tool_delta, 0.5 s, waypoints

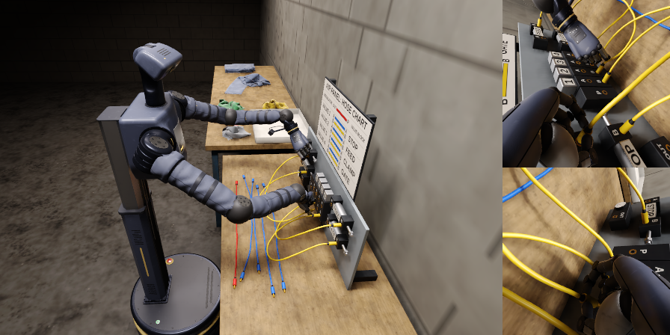R 283 901 1018, 53 84 -9, 1 10 99, 1, tips 15 36 106, 22 57 109, 6 46 62, -10 43 55, -22 42 50. L 276 745 1254, 52 84 14, -10 -10 99, 2, tips 17 -35 107, 19 -58 108, 6 -45 62, -10 -43 55, -22 -42 50. Base. Camera 989, 1 54 84, 100 -1 0

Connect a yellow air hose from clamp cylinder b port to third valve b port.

R489500504500499500499t505523485i501478482m500500500r500500500l501500500 L500500500500500500498t503482490i503518488m500500500r501500500l500500500 B500500500
